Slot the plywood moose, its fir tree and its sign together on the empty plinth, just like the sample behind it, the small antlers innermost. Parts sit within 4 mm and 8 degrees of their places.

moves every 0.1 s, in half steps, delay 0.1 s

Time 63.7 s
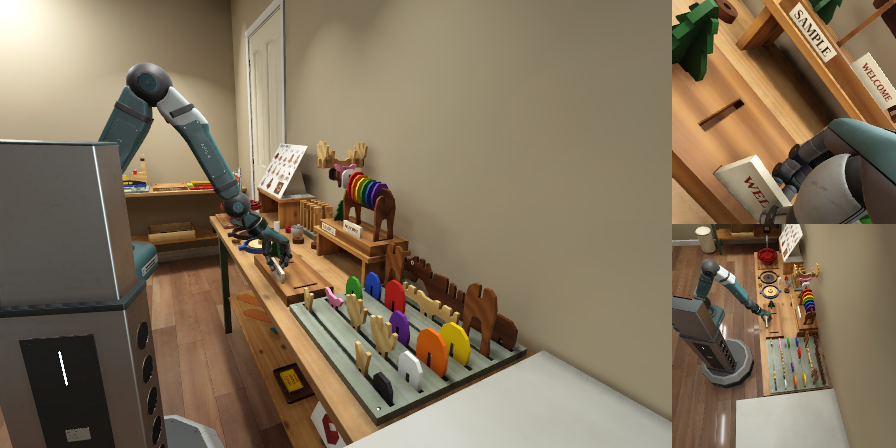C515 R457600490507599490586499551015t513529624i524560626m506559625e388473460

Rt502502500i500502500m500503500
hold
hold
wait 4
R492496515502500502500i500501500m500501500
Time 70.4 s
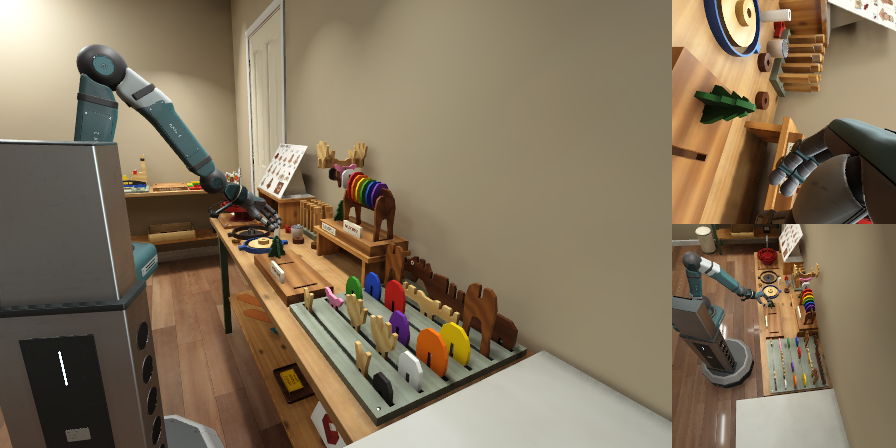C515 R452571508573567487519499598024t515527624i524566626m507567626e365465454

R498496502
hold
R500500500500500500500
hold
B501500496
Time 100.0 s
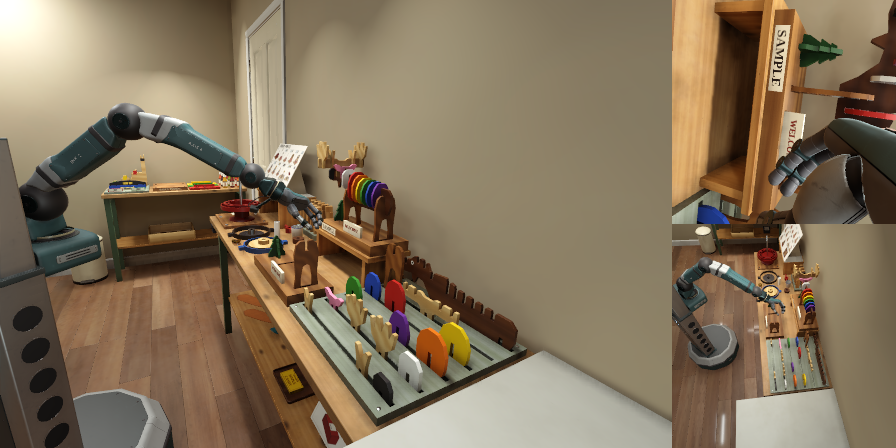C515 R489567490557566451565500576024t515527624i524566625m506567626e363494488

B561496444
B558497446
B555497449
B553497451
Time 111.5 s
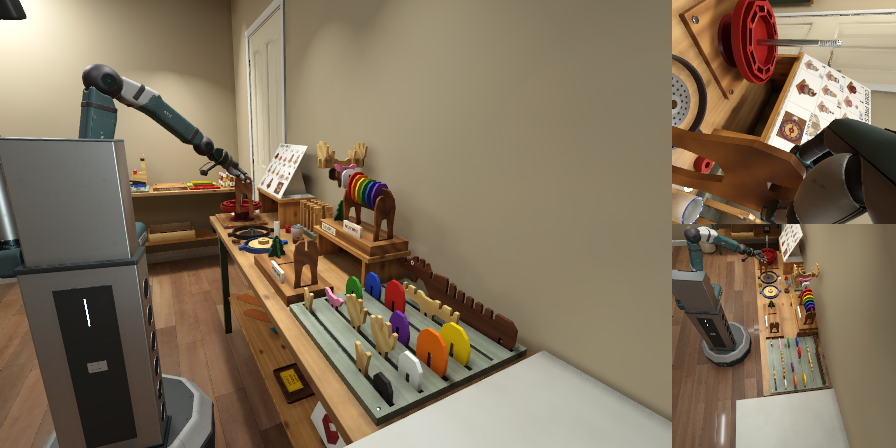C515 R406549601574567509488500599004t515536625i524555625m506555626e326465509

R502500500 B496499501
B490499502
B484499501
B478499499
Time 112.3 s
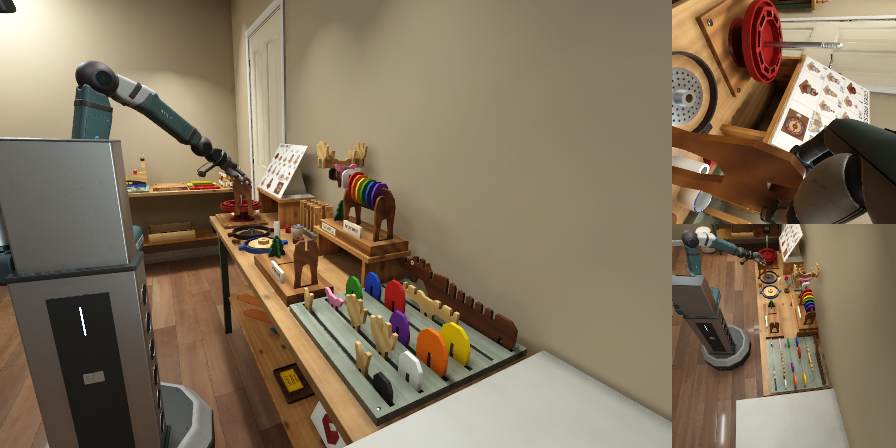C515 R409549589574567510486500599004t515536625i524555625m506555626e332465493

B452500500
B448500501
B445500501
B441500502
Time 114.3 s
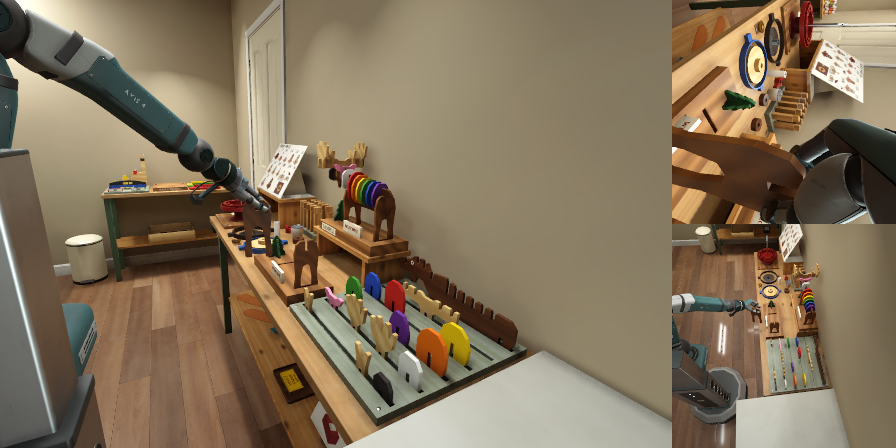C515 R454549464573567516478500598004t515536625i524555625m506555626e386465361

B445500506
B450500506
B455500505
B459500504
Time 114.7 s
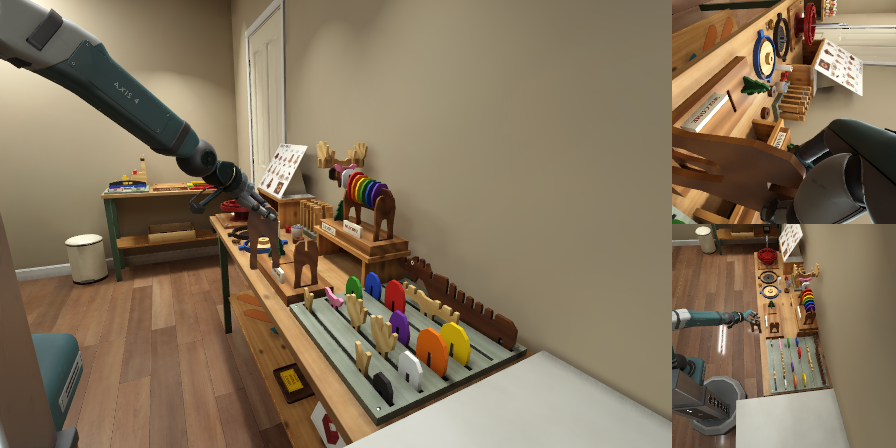C515 R463549444573567518476500597004t515536625i524555625m506555626e396465341

B464500504
B469500503
B475500502
B481500502
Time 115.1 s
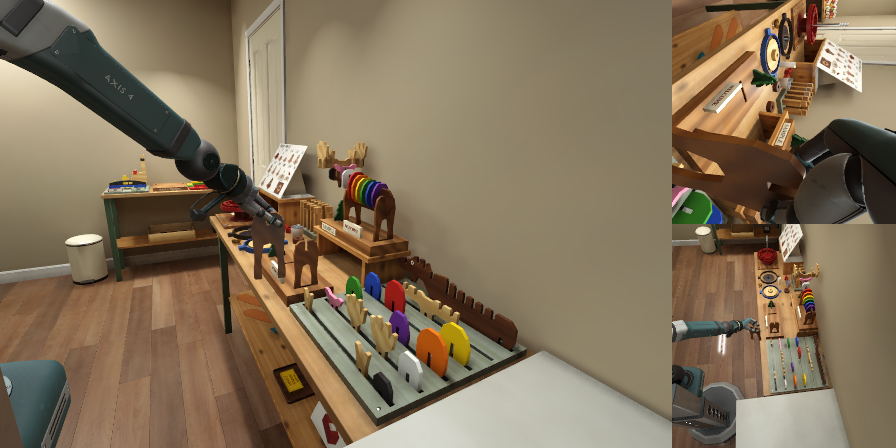C515 R468549432572567518475500597004t515536625i524555625m506555626e402465329

B486500502
B492500501
hold
hold
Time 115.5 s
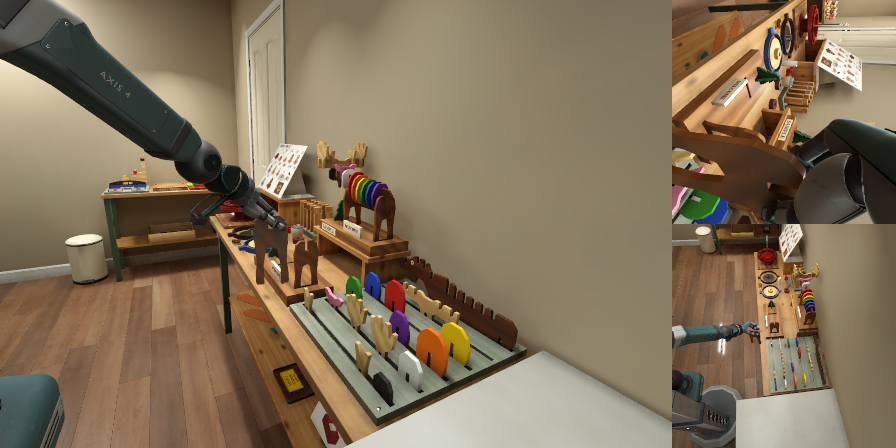C515 R470549427572567519475500597004t515536625i524555625m506555626e404465325

hold
hold
hold
hold
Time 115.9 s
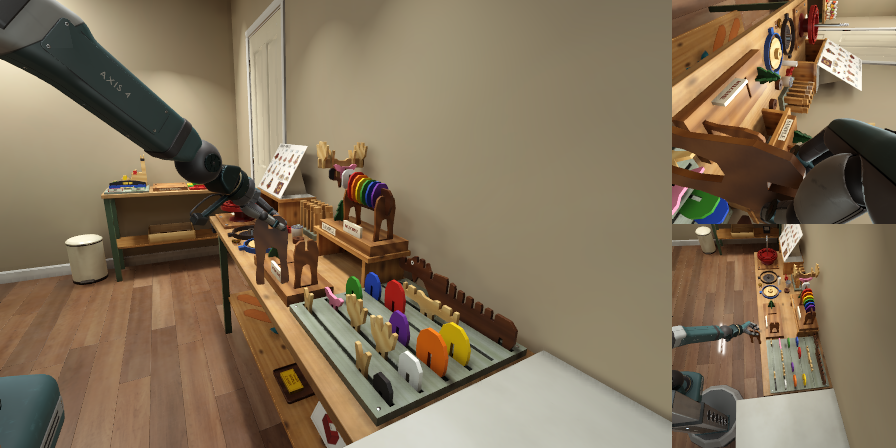C515 R470549427572567518475500597004t515536625i524555625m506555626e404465325

R484500520500494500500
R469500541500488498500
R459500562500486498500
R456500580500484498500
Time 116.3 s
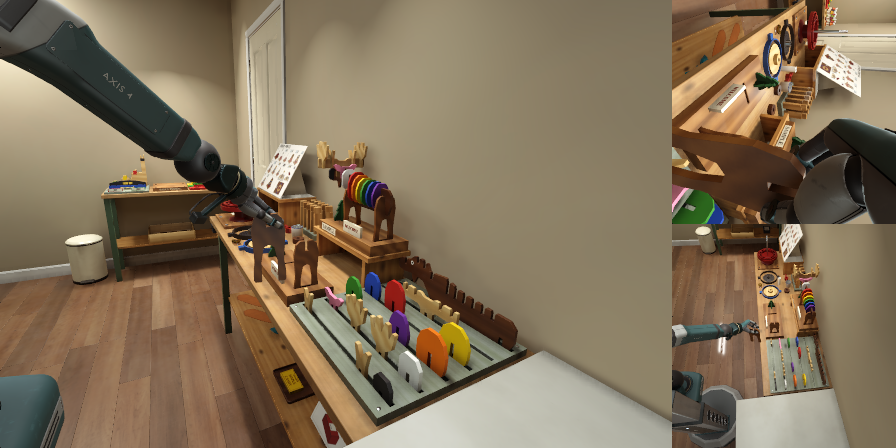C515 R466549434572566522470501595004t515536625i524555625m506555626e404466329

R459500588500484498500
R466500596500486500500
R473500599500488500500
R479500600502490498500
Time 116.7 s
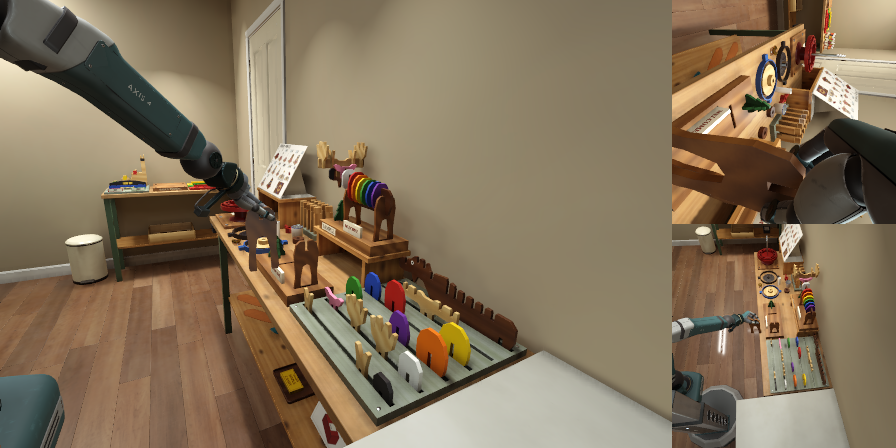C515 R458549453569566530460501592004t515536625i524555625m506555626e407470342

R485500599502490498500
R493500600500492498500
R499500603500494498500
R503500602502496500500
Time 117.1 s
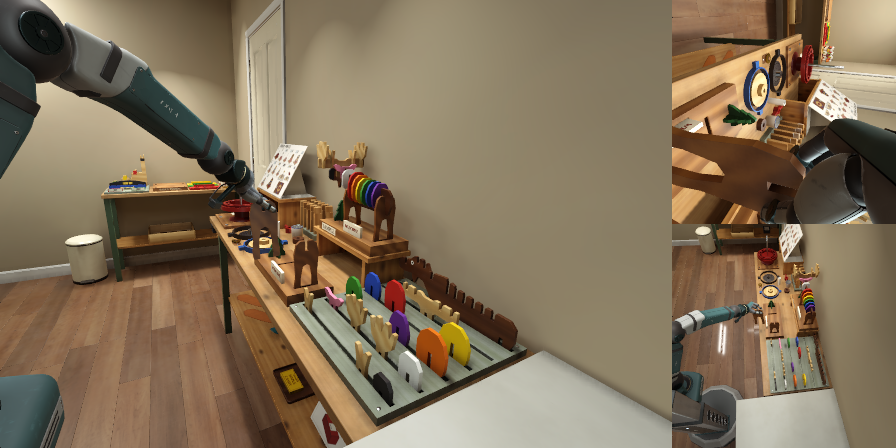C515 R456549475568565534454502589004t515536625i524555625m506555626e411479358

R503500602502496500500
R505500600502496498500
R507502601502496498500
R507506601502496498500
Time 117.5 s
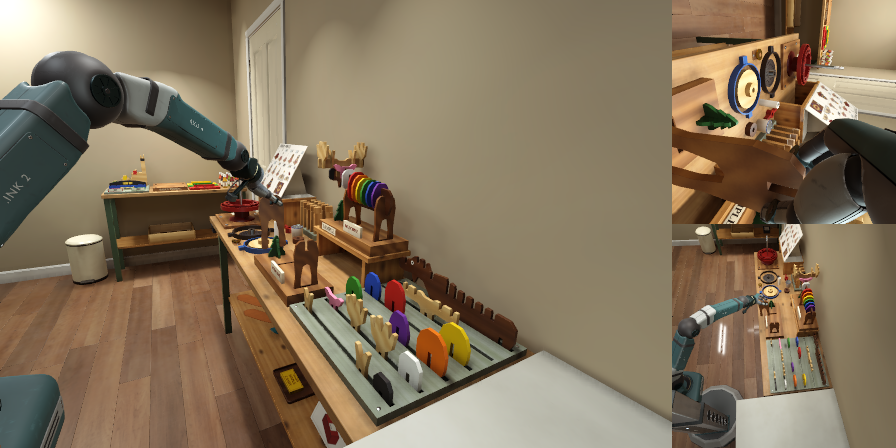C515 R458549498567565536452501587004t515536625i524555625m506555626e414494374

R506518594
R506534586502496498500
R504550560
R502558535
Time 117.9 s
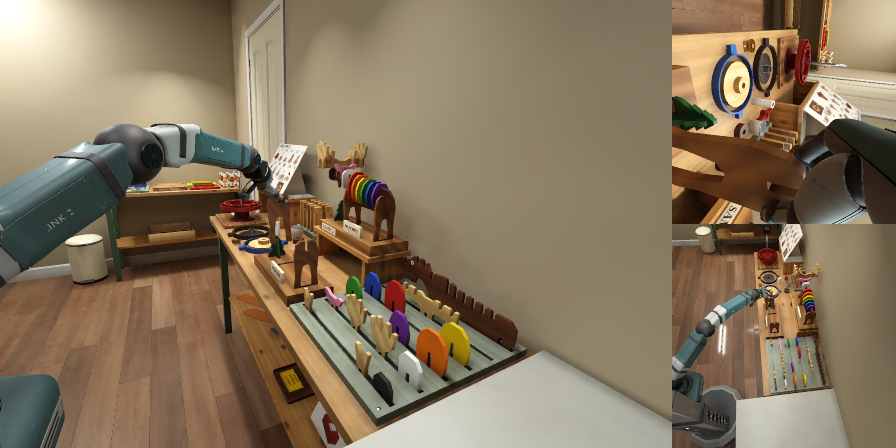C515 R459555517567564538450502586004t515536625i524555625m506555626e417519389

R502536514
hold
R500500500
hold
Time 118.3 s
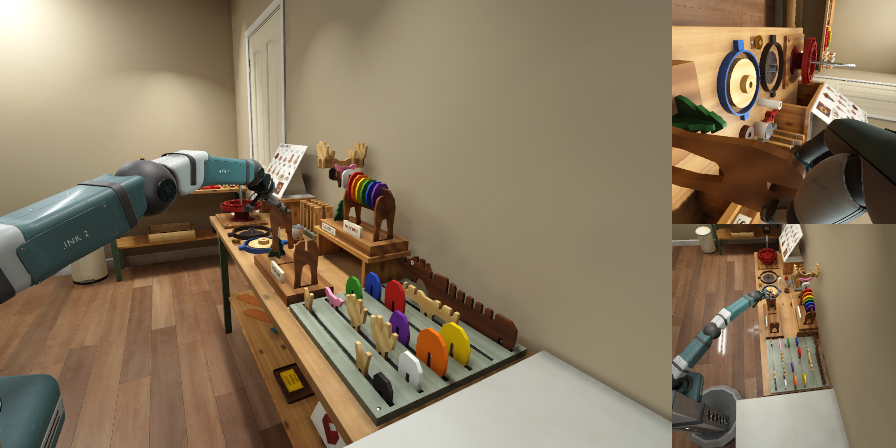C515 R460562520567564539449501586004t515536625i524555625m506555626e418524391

R500502500
R502518498
R504536499498500502500
R504546499
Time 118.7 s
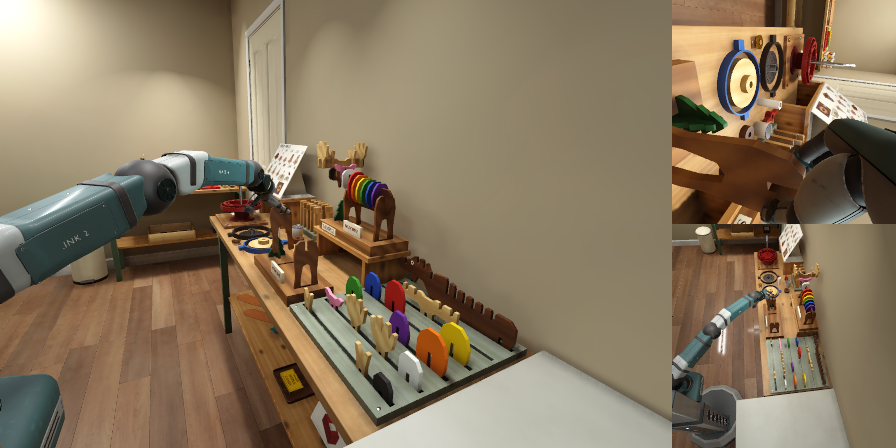C515 R460564520567564538449501586004t515536625i524555625m506555626e418525391

R502544498
R500526498
hold
R500500500
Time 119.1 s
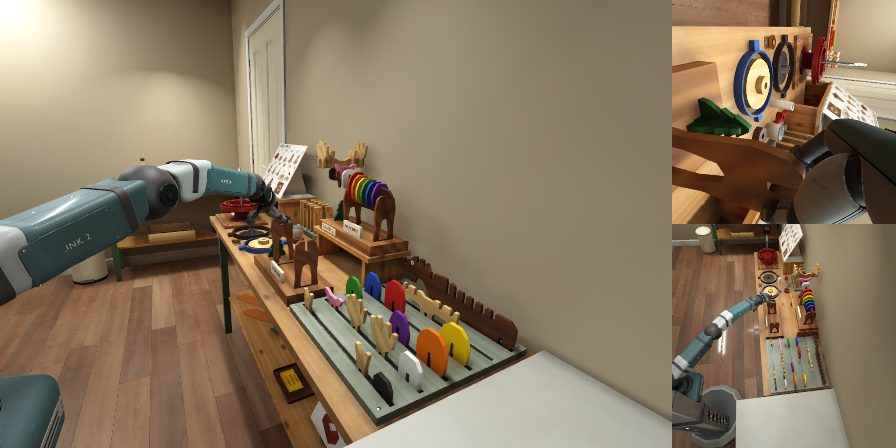C515 R460572520567564538450502586004t515536625i524555625m506555626e418526391

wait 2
R498504500500500500500
R498508502
R498510502
R500512500
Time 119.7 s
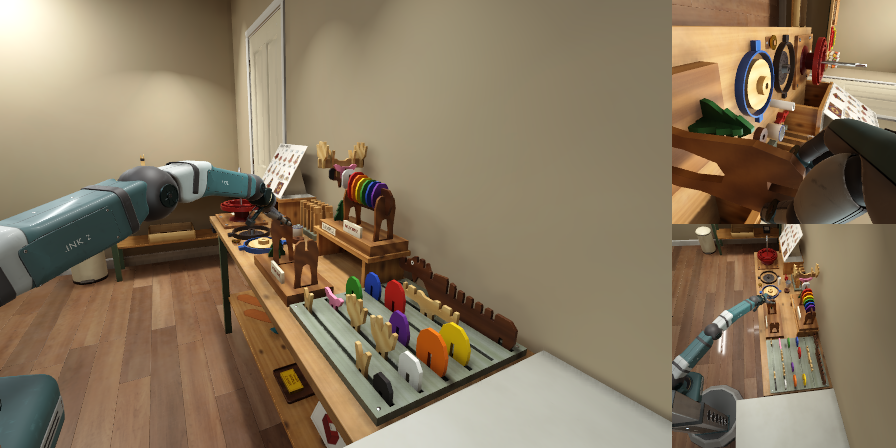C515 R460573520567564538450502586004t515536625i524555625m506555626e418527392

R500514498
R500516500
R500514500
R500514500
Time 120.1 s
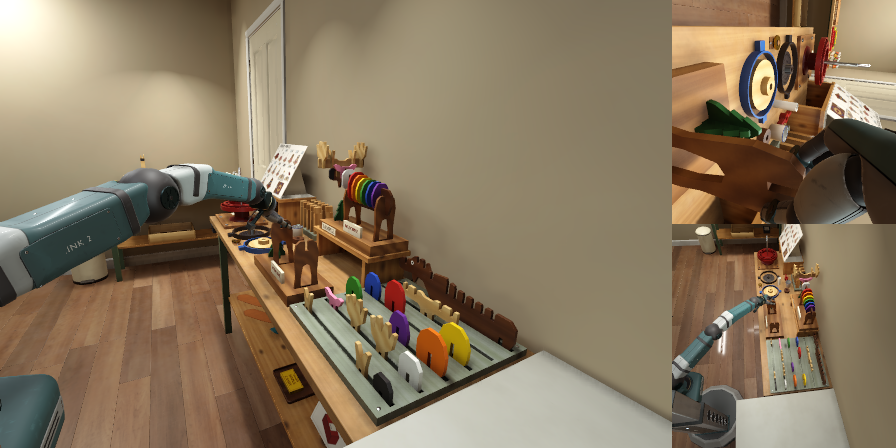C515 R460576520567564538450502586004t515536625i524555625m506555626e418528392

R500512500
R500512500
hold
R498502498
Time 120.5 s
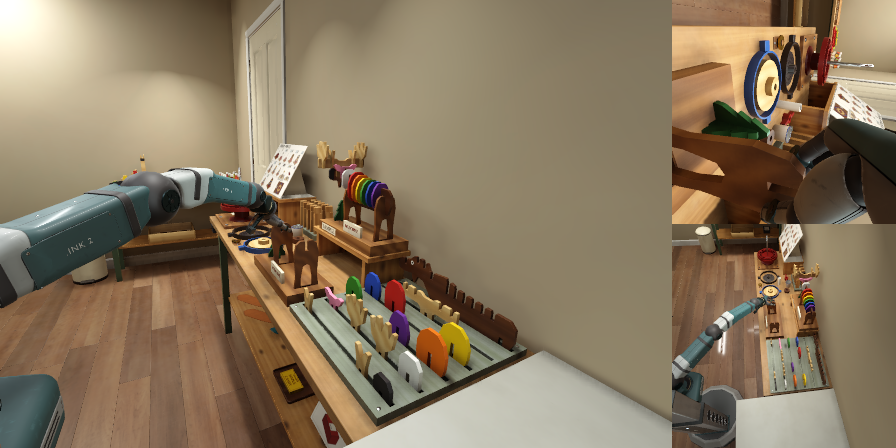C515 R460579520567564538450502586004t514536625i524555625m506555626e418529392

R498502500
hold
hold
Rt500509497i499496499m500496498
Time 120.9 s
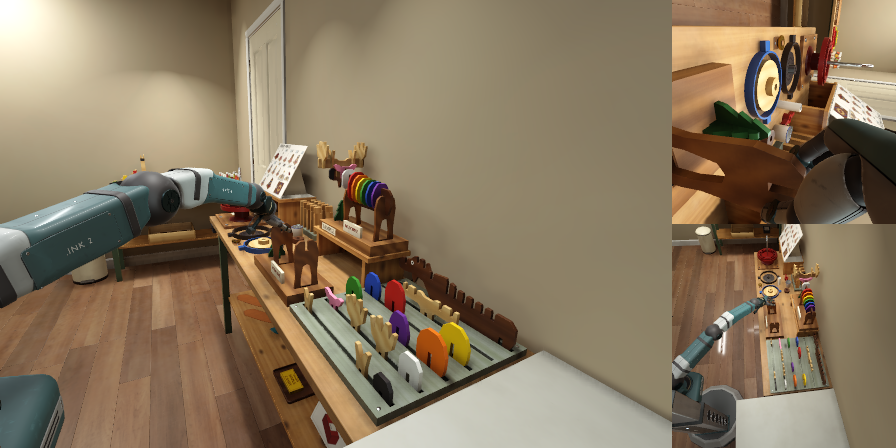C515 R460579520567564538450502586005t514535625i524555626m506555626e418529392

Rt500504499i500498499m500498499
Rt500499500i500501500m500501500
Rt500497500i500503500m500503500
Rt501495500i500505500m500505500
Ri500505500m500507500
Rt501499500m500504499
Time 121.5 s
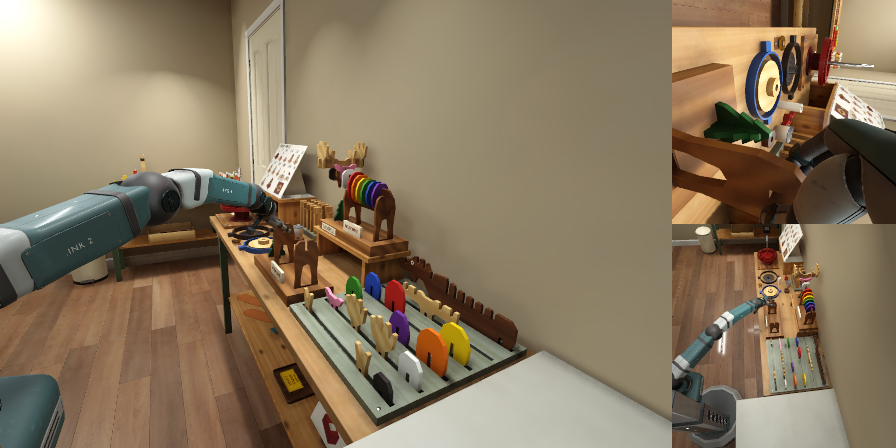C515 R460579520567564538450502586014t514531625i524560625m506560626e418529392

hold
hold
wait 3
R502498500
R506480501
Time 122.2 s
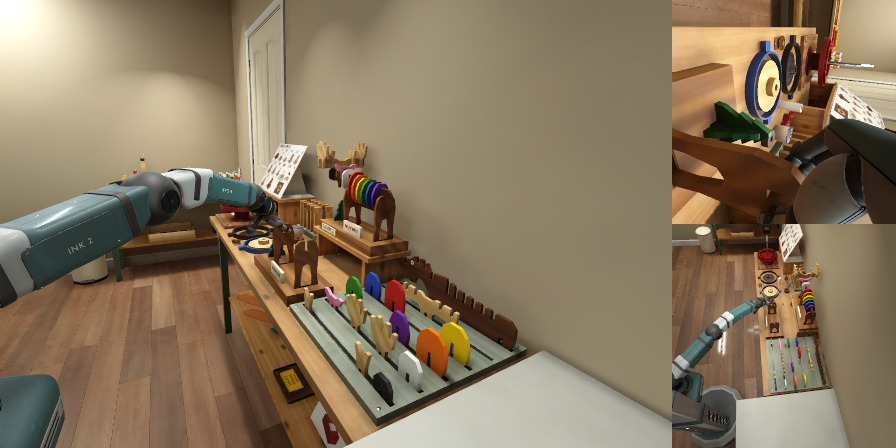C515 R460579520567564538450502586015t515531625i524562626m506562625e418529392

R514458500500502502500t500496500i500504500m500504500
R530438489499508506500
R545436473498514512500i500504500
R556452455497520518500
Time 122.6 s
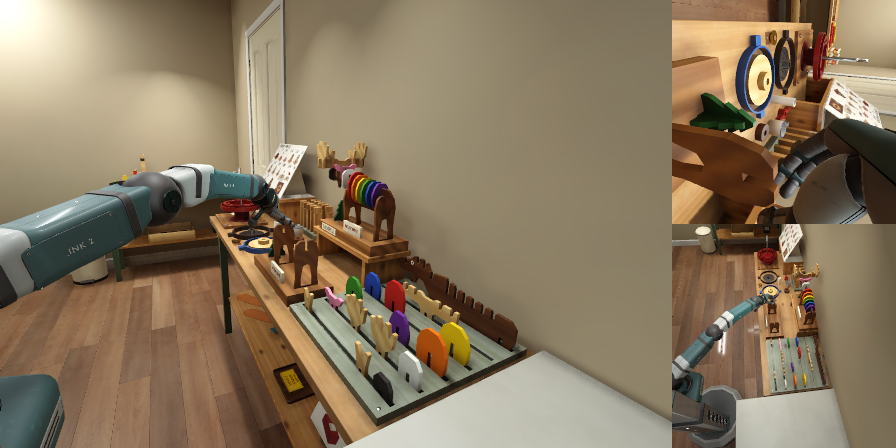C515 R465569518566566535453501588022t515528625i524565626m506565625e421527391

R563478438496526522500m500501500
R561500429496528524500
R559510427496528524500
R559516427496528524500
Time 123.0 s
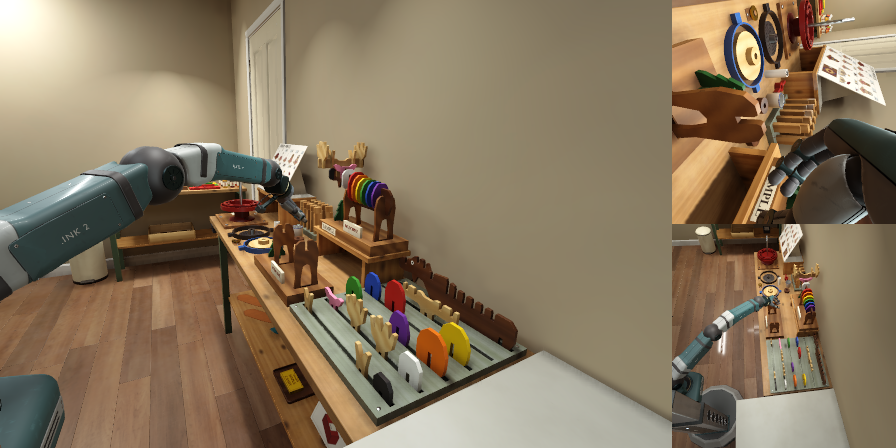C515 R478566504559578521471496596024t515528625i524566626m506566625e426513384

R557518427498528524500
R557518427498530522500
R557516429498530522500
R556518430498530522500
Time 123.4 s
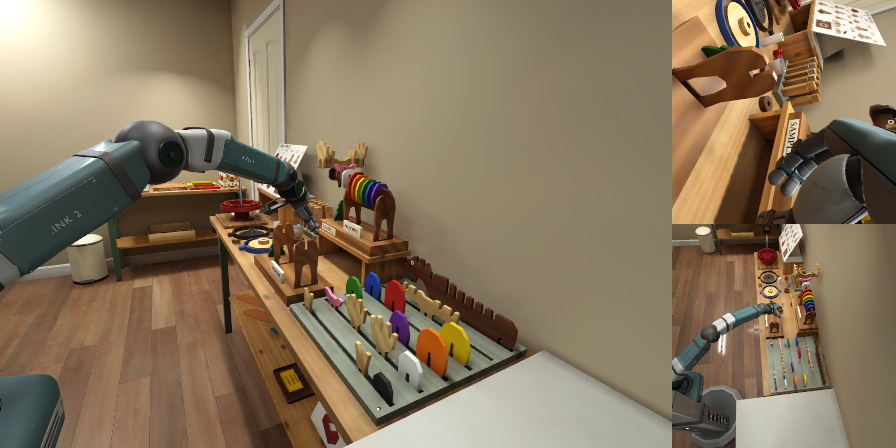C515 R489570488548587508493494600024t515527625i524566626m506567625e430506377

R558518431499530520500
R556516430499530520500
R554516430499530520500
R554516430499530518500
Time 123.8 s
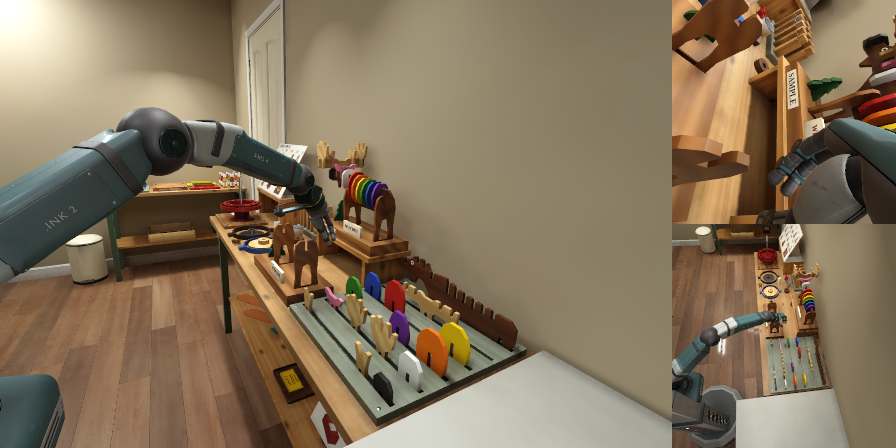C515 R501574472534594498517496598024t515527625i524566626m506567625e435503372

R554516432499530518500
R549520441499526516500
R539522452500522512500
R523516471501514508500
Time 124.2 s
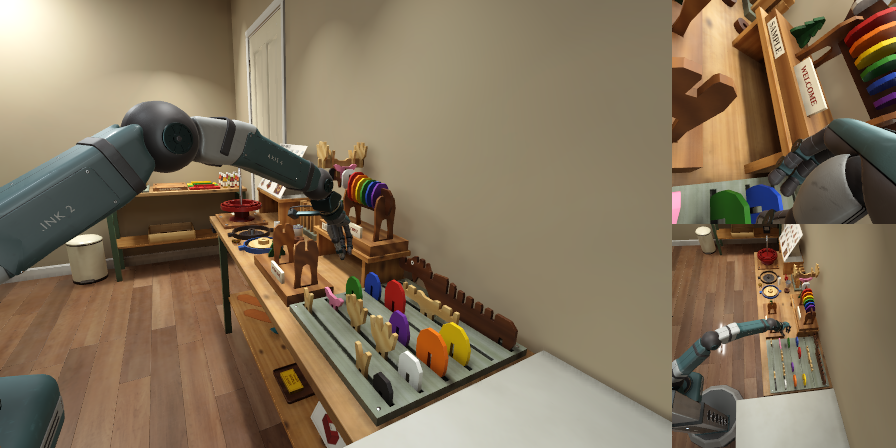C515 R511579459521598492537499593024t515527625i524566626m506567625e440502368

R510504488
hold
hold
R500500500
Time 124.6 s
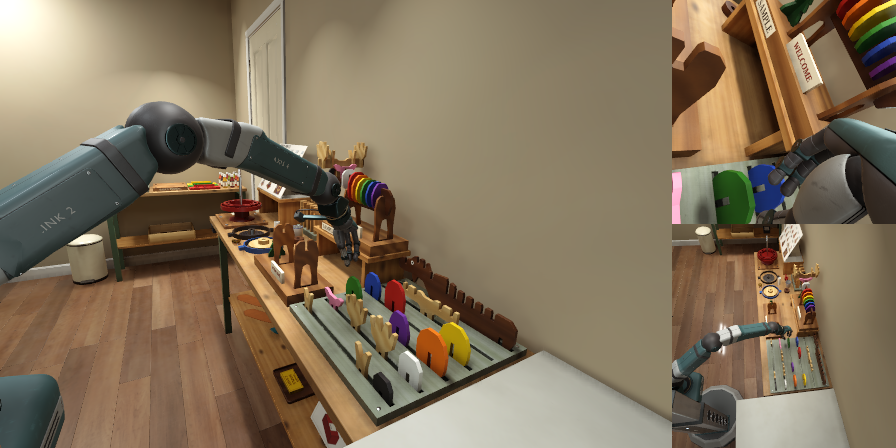C515 R513580456518598492541500591024t515527625i524566626m506567625e441502367

B505500495
B514500486
B524499475
R500502502 B534499465
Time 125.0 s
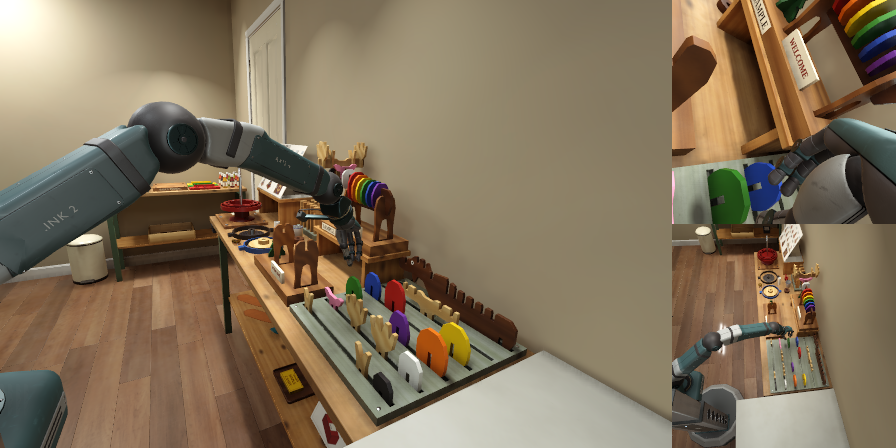C515 R516580457518598491545500589024t515527625i524566626m506567625e441502371

B543498456
B551498448
R502500502 B557497442
R502500500500500500500 B562496437
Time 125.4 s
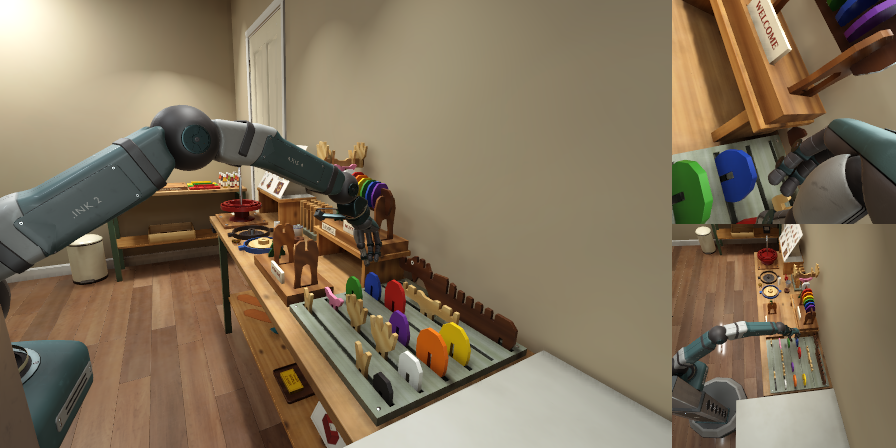C515 R531580457516598488558500581024t515527625i524566626m506567625e443502384

B565496433
B567496433
R500500500 B567496433
B565496434
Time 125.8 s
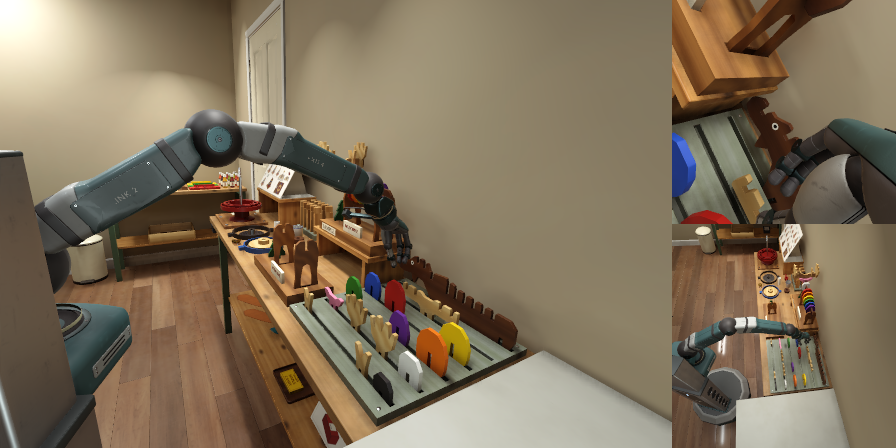C515 R550580454514598485574500568024t515527625i524566626m506567625e449502401

B561496438
B556497443
B549497450
B541498458
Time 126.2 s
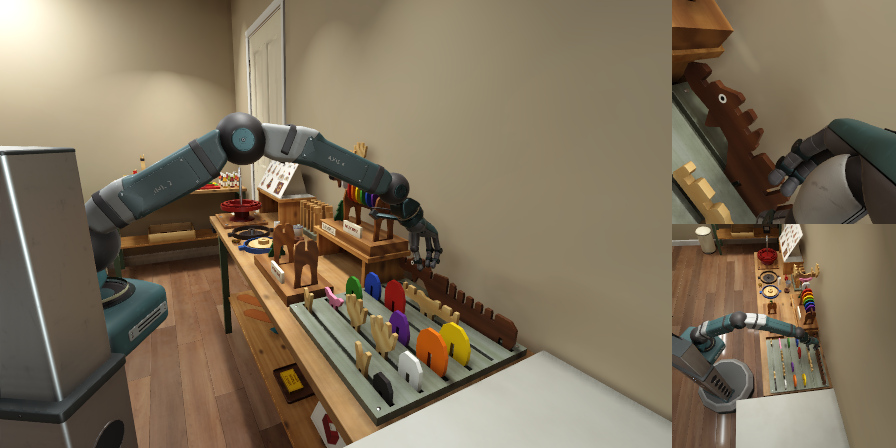C515 R566580448511598483585500553024t515527625i524566626m506567625e457502414

B533498468
R498498501 B523499478
B513499488
R498498501
